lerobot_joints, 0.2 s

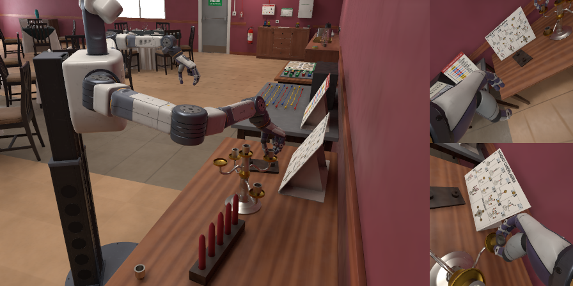R joints 81 44 -87 86 63 -55 36, 672 -208 234, 0 0 -100, 97 23 0, 22, tips 14 28 124, 24 65 125, 6 65 124, -10 40 59, -21 40 53. L joints 40 104 -33 120 106 -54 -4, 429 400 373, 0 0 -100, -91 42 0, 55, tips 15 -12 125, 24 -82 125, 6 -82 126, -10 -40 66, -21 -39 59. Torso joints 721. Base. Camera 223 -1291 769, 19 90 -40, 98 -20 2
{"right_j1.pos": 81.2, "right_j2.pos": 44.0, "right_j3.pos": -87.2, "right_j4.pos": 86.4, "right_j5.pos": 62.9, "right_j6.pos": -54.9, "right_j7.pos": 36.2, "right_grip.pos": 23, "right_thumb_x.pos": 14.2, "right_thumb_y.pos": 28.2, "right_thumb_z.pos": 123.9, "right_index_x.pos": 23.9, "right_index_y.pos": 65.2, "right_index_z.pos": 125.3, "right_middle_x.pos": 5.9, "right_middle_y.pos": 64.7, "right_middle_z.pos": 124.3, "right_ring_x.pos": -9.7, "right_ring_y.pos": 39.9, "right_ring_z.pos": 58.7, "right_little_x.pos": -21.3, "right_little_y.pos": 40.3, "right_little_z.pos": 53.2, "left_j1.pos": 39.5, "left_j2.pos": 104.2, "left_j3.pos": -32.8, "left_j4.pos": 119.9, "left_j5.pos": 105.7, "left_j6.pos": -54.1, "left_j7.pos": -4.3, "left_grip.pos": 58, "left_thumb_x.pos": 14.7, "left_thumb_y.pos": -12.1, "left_thumb_z.pos": 124.7, "left_index_x.pos": 24.1, "left_index_y.pos": -82.2, "left_index_z.pos": 125.4, "left_middle_x.pos": 6.4, "left_middle_y.pos": -82.4, "left_middle_z.pos": 125.6, "left_ring_x.pos": -10.2, "left_ring_y.pos": -40.4, "left_ring_z.pos": 66.0, "left_little_x.pos": -21.2, "left_little_y.pos": -39.4, "left_little_z.pos": 59.2, "t1.pos": 720.7, "forward.pos": 0.0, "left.pos": 0.0, "turn_left.pos": 0.0}

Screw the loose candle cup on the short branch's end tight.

{"right_j1.pos": 81.0, "right_j2.pos": 39.5, "right_j3.pos": -87.2, "right_j4.pos": 87.8, "right_j5.pos": 49.6, "right_j6.pos": -70.0, "right_j7.pos": 66.8, "right_grip.pos": 8, "right_thumb_x.pos": 16.2, "right_thumb_y.pos": 39.2, "right_thumb_z.pos": 120.9, "right_index_x.pos": 23.0, "right_index_y.pos": 58.1, "right_index_z.pos": 123.3, "right_middle_x.pos": 5.9, "right_middle_y.pos": 60.8, "right_middle_z.pos": 123.3, "right_ring_x.pos": -9.7, "right_ring_y.pos": 40.9, "right_ring_z.pos": 57.5, "right_little_x.pos": -21.3, "right_little_y.pos": 41.3, "right_little_z.pos": 51.2, "left_j1.pos": 39.4, "left_j2.pos": 104.0, "left_j3.pos": -32.7, "left_j4.pos": 119.8, "left_j5.pos": 105.6, "left_j6.pos": -54.2, "left_j7.pos": -4.3, "left_grip.pos": 58, "left_thumb_x.pos": 14.6, "left_thumb_y.pos": -12.1, "left_thumb_z.pos": 124.8, "left_index_x.pos": 24.1, "left_index_y.pos": -82.3, "left_index_z.pos": 125.3, "left_middle_x.pos": 6.3, "left_middle_y.pos": -82.4, "left_middle_z.pos": 125.6, "left_ring_x.pos": -10.3, "left_ring_y.pos": -40.3, "left_ring_z.pos": 66.0, "left_little_x.pos": -21.6, "left_little_y.pos": -39.4, "left_little_z.pos": 58.5, "t1.pos": 720.7, "forward.pos": 0.0, "left.pos": 0.0, "turn_left.pos": 0.0}
